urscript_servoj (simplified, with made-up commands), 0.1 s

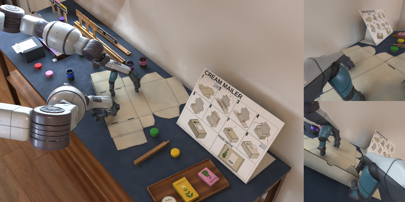R joints 112 34 -124 112 24 -68 113, 705 -79 44, 17 -1 -99, 98 -9 17, 9, tips 24 37 133, 27 78 133, 8 54 85. L joints 79 39 -75 85 54 -38 49, 834 84 25, -1 -37 -93, -99 16 -6, 98, tips 24 1 153, 30 -118 155, 7 -118 154. Torso joints 490. Base. Camera 502 -1241 1324, 24 66 -71, 94 -34 0
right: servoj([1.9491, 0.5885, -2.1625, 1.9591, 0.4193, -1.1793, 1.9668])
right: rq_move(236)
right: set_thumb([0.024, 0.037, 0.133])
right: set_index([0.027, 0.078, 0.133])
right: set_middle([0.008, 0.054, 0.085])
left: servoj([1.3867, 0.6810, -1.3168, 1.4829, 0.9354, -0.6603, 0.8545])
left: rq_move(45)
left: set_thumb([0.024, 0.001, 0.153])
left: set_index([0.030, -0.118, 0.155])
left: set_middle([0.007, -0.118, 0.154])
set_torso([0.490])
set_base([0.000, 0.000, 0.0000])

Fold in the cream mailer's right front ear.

right: servoj([1.9483, 0.5706, -2.1463, 1.9422, 0.4631, -1.1532, 1.9401])
right: rq_move(253)
right: set_thumb([0.024, 0.043, 0.130])
right: set_index([0.027, 0.075, 0.133])
right: set_middle([0.008, 0.054, 0.081])
left: servoj([1.3730, 0.6760, -1.3192, 1.4722, 0.9205, -0.6438, 0.8586])
left: rq_move(43)
left: set_thumb([0.021, 0.001, 0.153])
left: set_middle([0.006, -0.117, 0.155])
set_torso([0.489])
set_base([0.000, 0.000, 0.0005])
